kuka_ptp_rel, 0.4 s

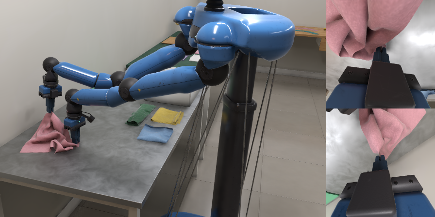R joints 4 52 57 0 -104 -130, 723 -266 934, 10 -1 -99, 81 58 8, 2. L joints -36 61 18 0 -78 -2, 600 -165 814, 1 -1 -100, -61 -79 0, 4. Torso joints 611. Base. Camera 429 1360 1612, -15 -91 -38, -99 14 4

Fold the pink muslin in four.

R: PTP_REL {A1 -0.01, A2 -0.07, A3 0.19, A4 0.00, A5 -0.10, A6 0.01}
R: GRIP(0.0)
L: PTP_REL {A1 0.02, A2 -2.81, A3 6.46, A4 0.16, A5 -3.44, A6 -0.28}
L: GRIP(5.2)
